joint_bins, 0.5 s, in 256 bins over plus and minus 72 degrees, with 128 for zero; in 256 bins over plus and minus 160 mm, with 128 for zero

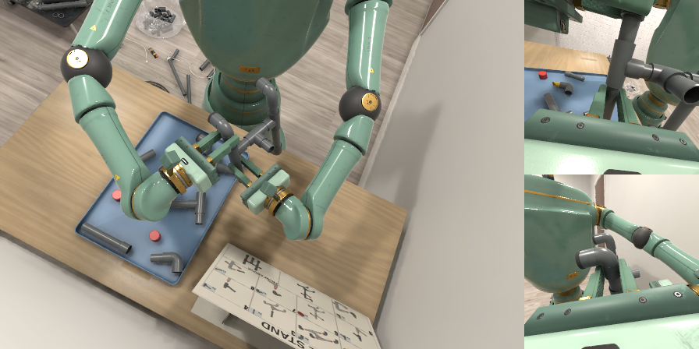R joints 85 23 -89 58 -50 124 -157, 469 -47 294, -70 71 7, 70 67 24, 25. L joints 80 5 -84 35 -75 125 -146, 485 -21 185, -69 -69 -23, -72 69 7, 20. Torso joints 290. Base. Camera 802 -47 921, -37 11 -92, -3 99 12

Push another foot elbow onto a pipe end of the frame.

128 129 129 129 129 127 129 3 128 127 127 126 127 129 127 0 128 128 128 128
